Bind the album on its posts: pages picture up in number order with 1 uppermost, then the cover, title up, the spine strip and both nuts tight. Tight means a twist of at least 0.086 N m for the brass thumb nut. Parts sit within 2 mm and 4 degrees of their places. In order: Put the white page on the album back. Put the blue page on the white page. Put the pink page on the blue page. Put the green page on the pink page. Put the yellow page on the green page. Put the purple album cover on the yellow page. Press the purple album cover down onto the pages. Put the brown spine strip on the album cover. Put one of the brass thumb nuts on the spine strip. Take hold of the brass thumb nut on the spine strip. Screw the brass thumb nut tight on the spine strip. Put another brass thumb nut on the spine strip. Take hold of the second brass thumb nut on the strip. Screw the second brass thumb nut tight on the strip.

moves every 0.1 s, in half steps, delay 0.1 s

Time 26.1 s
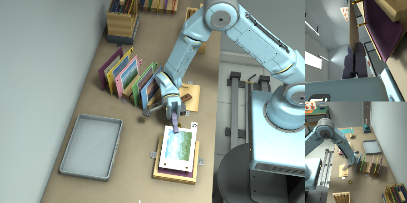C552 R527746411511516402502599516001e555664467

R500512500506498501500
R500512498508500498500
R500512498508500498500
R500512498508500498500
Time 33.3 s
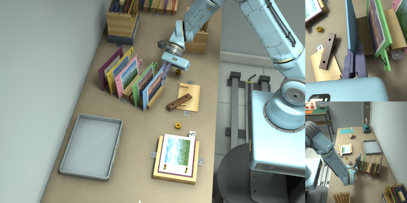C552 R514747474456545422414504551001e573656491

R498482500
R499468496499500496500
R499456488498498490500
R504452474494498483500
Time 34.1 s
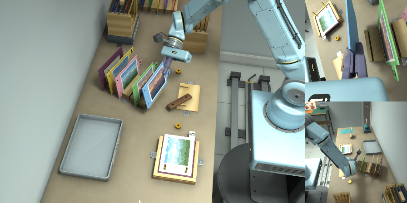C552 R516734466467548419416523548001e578647482

R512482446490496463500
R510484446490496463500
R512488446490496465500
R512492446490496463500
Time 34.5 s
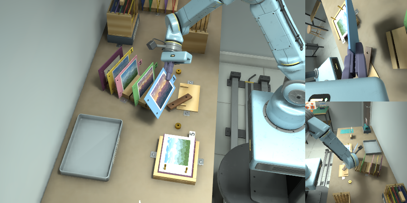C552 R519730454484549415424549543001e577645475

R512496446490496463500
R512500446490496463500
R512502446490496463500
R512506446490494463500
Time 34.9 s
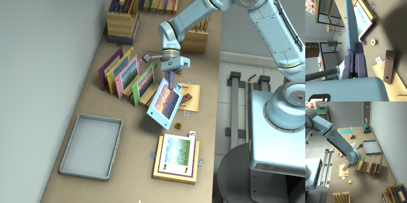C552 R522729442500545411440571536001e574646470

R510510446490494465500
R510514446490496465500
R512518446490496463500
R511522448490496463500e467530489
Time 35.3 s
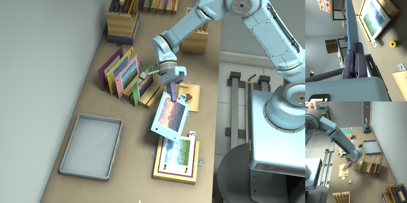C552 R524731430515536408461588528001e568650466

R510524446492496463500e465532489
R510528446492496465500e462536486
R511532450491496467500e459540483
R510534461492498473500
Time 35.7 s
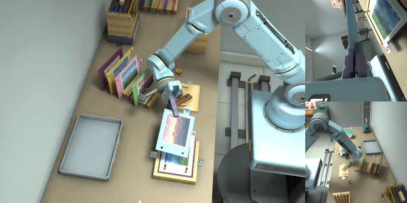C552 R527736418527524407487597521001e560658463

R506534472494498481500
R503526485497498488500
R501516494499500494500
R502506498
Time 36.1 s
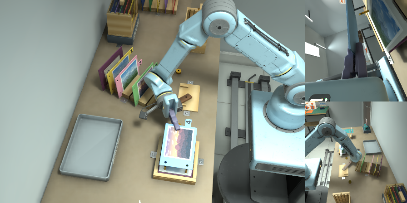C552 R528743412532515406502599517001e553665460

hold
hold
R500502500
R500504500
R500508502
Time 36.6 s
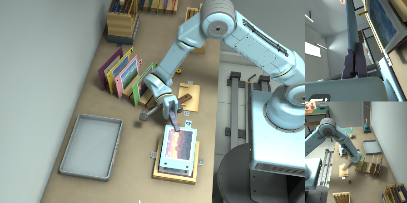C552 R528744412531515406503599516001e552666460

R500510502
R498512500502500502500
R500512500504500501500
R500512498506500499500
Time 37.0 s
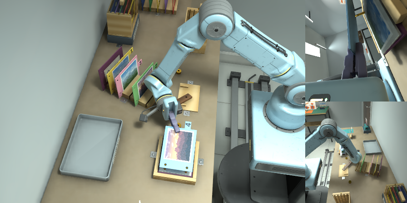C552 R528746412531515406502599517001e551667460

R500510498506500499500
R500510498508500498500
R500510498508500498500
R500508498506500499500
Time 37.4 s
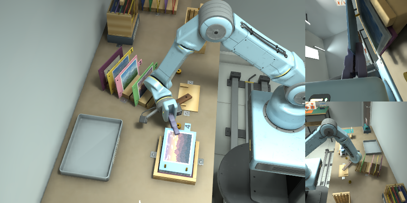C552 R528748411532520407503598522001e551667458

R500506500504500499500
hold
hold
hold
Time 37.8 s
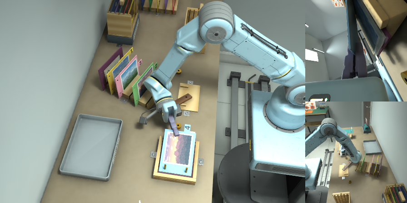C552 R528750411532522408504597525001e551667457

R500500500500500500510
R500500500500500500509
hold
hold
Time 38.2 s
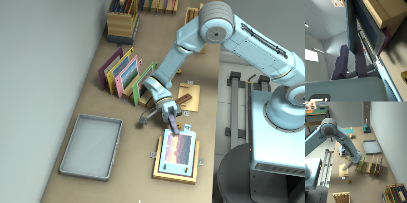C552 R528750411532522408504597525015e551667457

R500500502502500502500
R501502504
R502506510507500503500
R502512518511500504500
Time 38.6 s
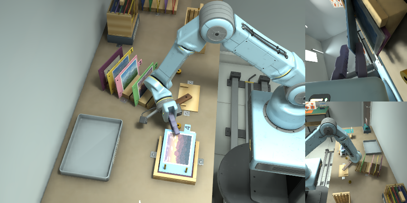C552 R528750412531524408503596526015e551667456

R503512524513500505500
R504514528517500504500
R506510534522500505500
R506504538525500509500
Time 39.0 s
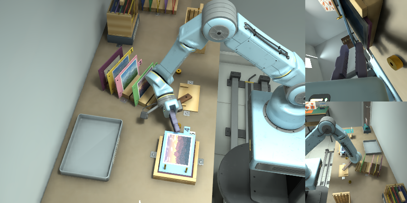C552 R529753418530536412500593538015e553665456

R507492539527500510500
R507476539529500510500
R502460536527500512500
R495448534522500516500
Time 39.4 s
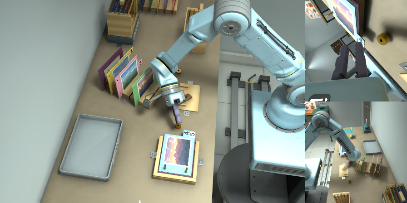C552 R530750426526556421493582556015e560656452

R483442535515500521500
R475444543506500527500
R468452548499500531500
R462460552495500534500
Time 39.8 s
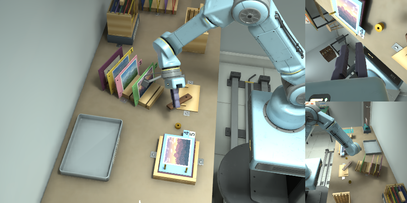C552 R526738435515566427479575563015e571646452

R460466552493500534500
R462472552493498534500
R462474552494498536500
R463476553494500536500
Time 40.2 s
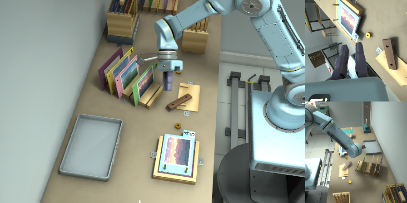C552 R518730446498564424459569559015e574644460

R461480554491500535500
R461486554491500535500
R462490552493500534500
R463492553494500536500
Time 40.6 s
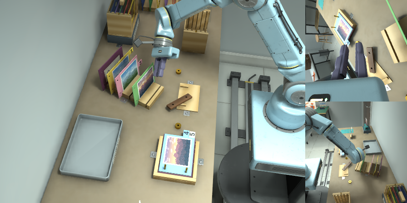C552 R509726458481557420441559556015e574646468

R463496553494500536500
R463500553493500534500
R463504553493500534500
R463508553494500536500
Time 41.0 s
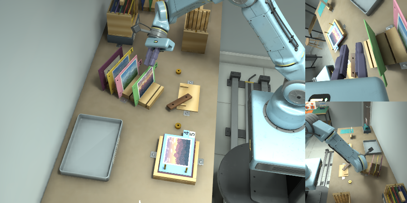C552 R501725470467546417427543553015e572650478

R463512553492500537500
R464516551491500535500
R466518549493502532500
R469520546495502532500
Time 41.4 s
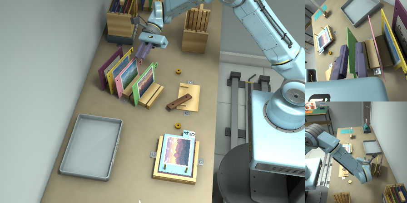C552 R493728482457531415418525551015e568660490

R476518538496500526500
R483514526498500517500
R490506512498500509500
R497502505
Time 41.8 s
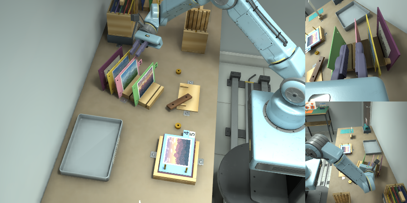C552 R488732489452520415415512551015e565669500

hold
hold
hold
R502512498
R503522497
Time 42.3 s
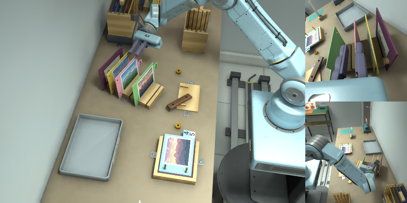C552 R488732490452520414415512551015e565670501

R505532497500500502500
R507534494503500503500
R509528494504500507500
R511516493506500509500
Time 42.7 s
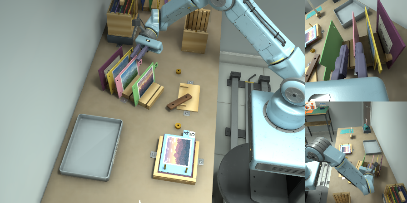C552 R489738489452520415415511551015e564673502

R509510496
R505506495503500503500
hold
R502500500
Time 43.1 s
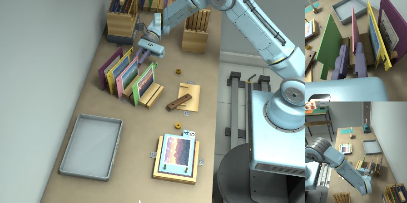C552 R490741488451520415414505551015e565673502

R502500500500500500485
R500500500
hold
hold
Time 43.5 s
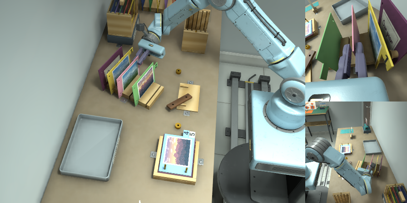C552 R491741488450520416414504551004e565672502

hold
hold
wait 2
R500492500
R498482500
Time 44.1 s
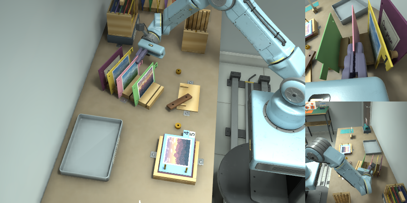C552 R491741488451520415414504551001e565672502

R496462501
R495440503
R495418503
R494406501
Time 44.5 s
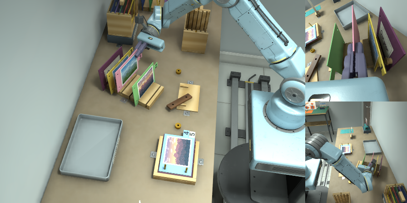C552 R490730488451521415414504551001e567668500

R498406492499500494500
R506418480495498487500
R512436464493496479500
R520454450492496473500
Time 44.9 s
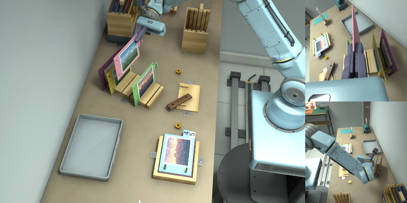C552 R490711485453522415414512550001e572658494

R525468439491496467500
R527480437490496465500
R527488437492496465500
R527494437492496465500
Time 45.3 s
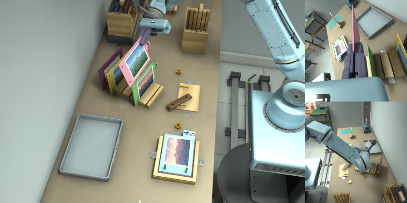C552 R496705472462527412419536546001e576650484

R528500434490496465500
R527506437490496465500
R528510434490494463500
R528516434490494463500
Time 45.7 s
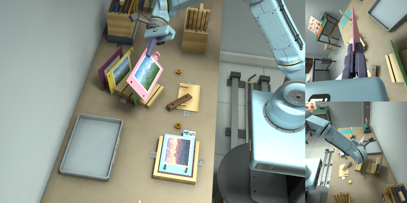C552 R502706457473530409431560540001e577646477

R527522437490496465500
R527528437490496465500
R528534434490496463500
R528540434490496463500
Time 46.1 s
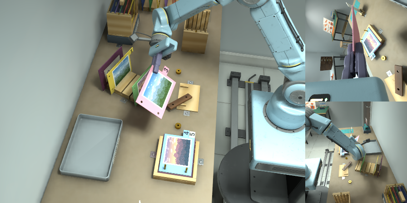C552 R508711443484529406449580533001e576645471

R529546436492494465500
R527552437492494465500
R529558436490496465500
R529562436490496465500
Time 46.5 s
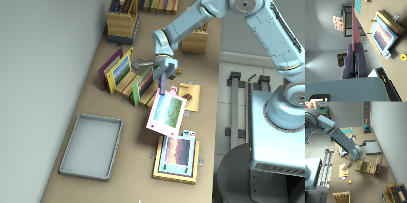C552 R515722429496525403472593525001e570648465

R527566439490496465500
R524572441491496467500
R518564455494498475500
R515556466496498480500
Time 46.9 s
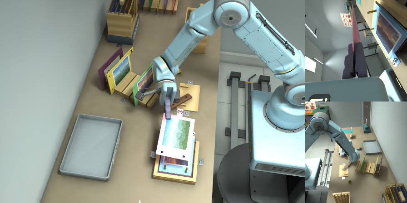C552 R520736415504518402496598518001e561656461

R508538482498498490500
R503522493
R502508500500500500500
hold
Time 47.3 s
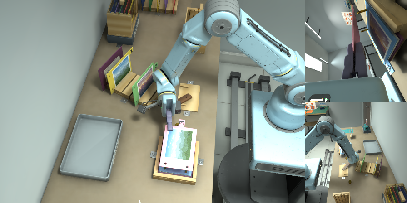C552 R522744412506516402502599516001e555663459

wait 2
R498502502
R498504502
R500508502
R500510502
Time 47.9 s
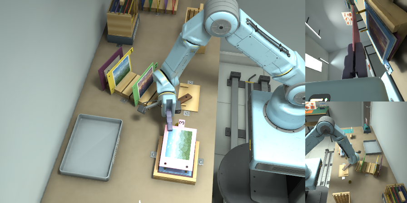C552 R522744412506516402502599516001e554663459

R500510502
R500510500502498500500
R500512500508500498500
R500512498510500500500
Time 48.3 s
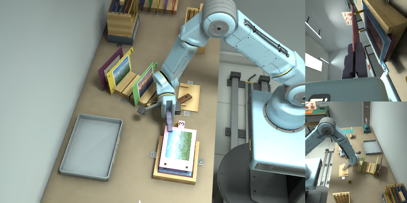C552 R522746412506516401502599516002e553665460

R502508498508500500500
R500508498508500498500
R500504498508500498500
R500502500
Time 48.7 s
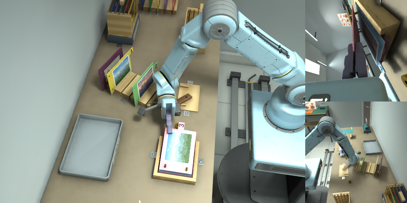C552 R522749412506522403503597523001e553664457

R500502500
hold
hold
hold
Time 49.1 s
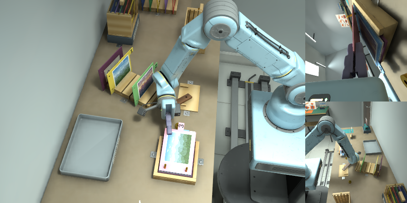C552 R522749412506524403503597525001e554664456

R500500500500500500510
R500500500500500500509
hold
hold
R500500502
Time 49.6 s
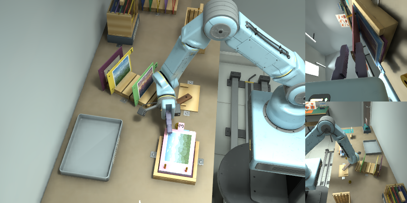C552 R522749412506524403503597525015e554664456

R501502504502500500500
R502506510504500501500
R504510516506500501500
R503512524508500500500
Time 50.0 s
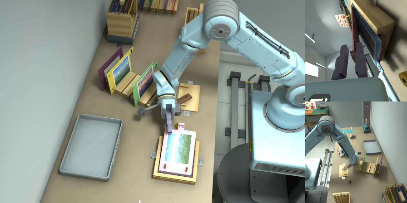C552 R522750413506526404503596526015e554664456

R504514528510500500500
R505512532513500501500
R504508538515500501500
R505496542516500500500
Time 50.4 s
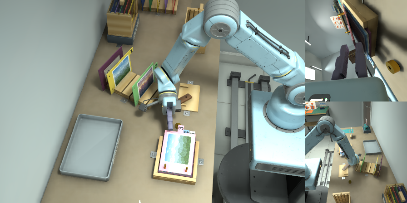C552 R523753419506533406503594533015e554663457

R507482539519500502500
R506464536519498504500
R501448533518498506500
R495442532515498513500
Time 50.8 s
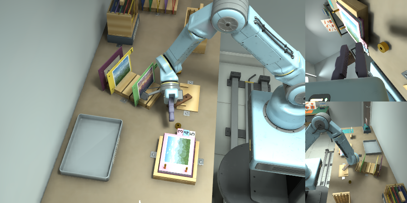C552 R524749428506546411501589546015e560656457

R488440538511494520500
R483446545510492526500
R480454550509492531500
R480460550507492533500
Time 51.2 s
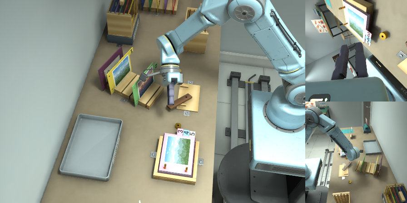C552 R522736436501555416486583554015e570647458

R478466550506490534500
R480472550507490533500
R479478552508490535500
R479482552508490535500
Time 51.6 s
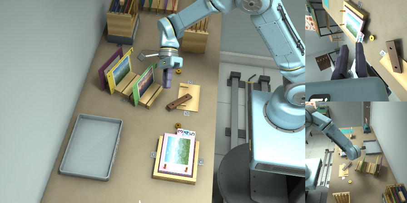C552 R517728447492558419462573557015e575644462

R478486550507492533500
R480492548507492531500
R480496550507490533500
R479502552506490536500
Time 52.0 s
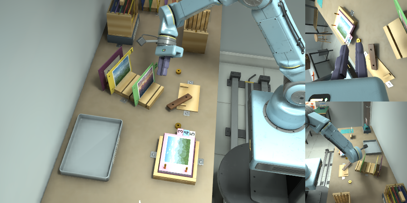C552 R513725458482560422441557557015e577644468

R480506550506492534500
R480512550507492533500
R478516550507490533500
R480520548507492531500
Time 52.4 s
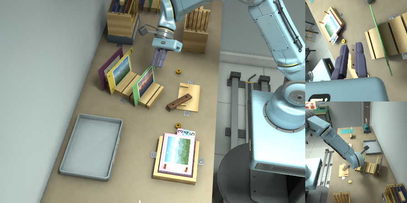C552 R508726470472558423425536555015e576646475

R482524545507492529500
R486520536505494523500
R491516525504496516500
R494510512502498510500
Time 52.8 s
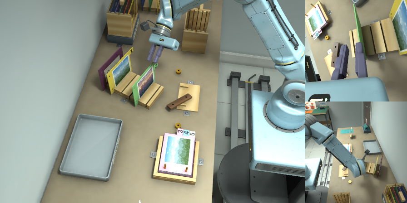C552 R504731479465554424416516551015e573651483

R499504504
hold
hold
hold
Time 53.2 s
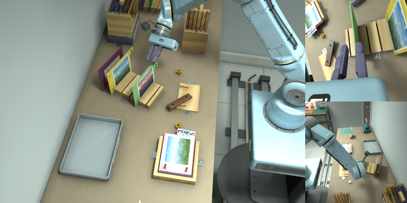C552 R504732481463554424415512550015e573652484

R500512498
R502528498
R505544497500500502500
R509552496
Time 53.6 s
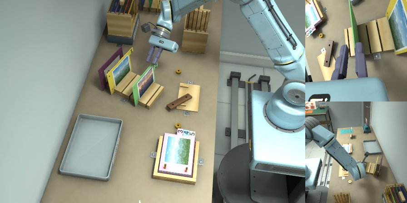C552 R504735481463554424415512550015e572653485

R511544493503500505500
R511530493506500509500
R511516493506500507500
R507508496503500505500
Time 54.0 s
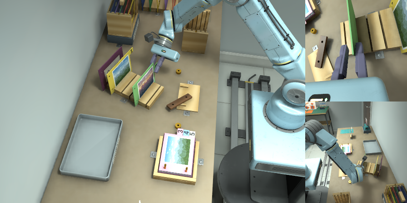C552 R506744479460554425414507551015e570656487

hold
hold
R500500500500500500485
hold
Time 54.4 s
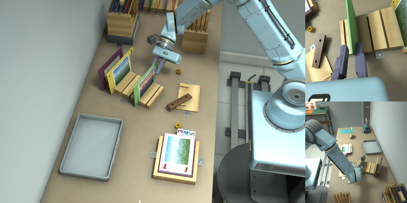C552 R507745479459554426414504551015e570656487

hold
hold
hold
hold
